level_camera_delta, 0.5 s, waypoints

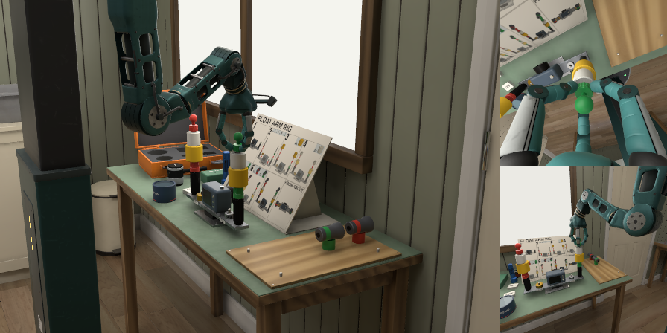R -32 386 1590, 0 100 -1, -43 -1 -91, 23, tips 0 -19 151, 18 10 151, -17 10 151. Base. Camera 635, 0 27 96, 100 0 0

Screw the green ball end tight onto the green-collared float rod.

R500500500500432500504t500499500i502501500m499501500 B500500500
